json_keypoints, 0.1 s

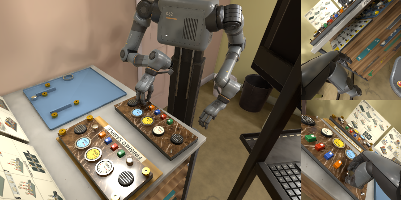R 421 -56 928, 0 0 -100, 97 -26 0, 16, tips 17 30 123, 25 62 124, 6 62 125, -14 43 57. L 252 251 782, 0 0 -100, -87 50 0, 80, tips 17 2 123, 28 -94 124, 6 -95 125, -17 -96 121. Base. Camera 1131 313 1533, -72 -35 -60, -44 90 1
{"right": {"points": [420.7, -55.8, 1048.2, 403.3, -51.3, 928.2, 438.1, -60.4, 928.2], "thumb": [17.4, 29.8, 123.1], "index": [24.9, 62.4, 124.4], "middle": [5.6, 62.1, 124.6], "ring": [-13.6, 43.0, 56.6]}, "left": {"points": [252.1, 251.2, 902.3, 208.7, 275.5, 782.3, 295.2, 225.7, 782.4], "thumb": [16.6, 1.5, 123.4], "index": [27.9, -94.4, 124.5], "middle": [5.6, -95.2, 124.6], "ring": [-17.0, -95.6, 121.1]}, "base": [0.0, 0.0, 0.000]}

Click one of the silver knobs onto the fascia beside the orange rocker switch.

{"right": {"points": [420.4, -55.3, 1052.1, 409.8, -52.3, 932.1, 430.4, -57.7, 932.0], "thumb": [22.5, 65.8, 106.8], "index": [23.4, 44.0, 117.2], "middle": [5.6, 42.6, 115.3], "ring": [-13.5, 43.0, 56.6]}, "left": {"points": [251.9, 251.6, 902.6, 208.3, 276.0, 782.5, 295.2, 226.0, 782.7], "thumb": [16.2, 1.4, 123.5], "middle": [5.6, -94.5, 124.6], "ring": [-16.5, -95.5, 121.1]}}
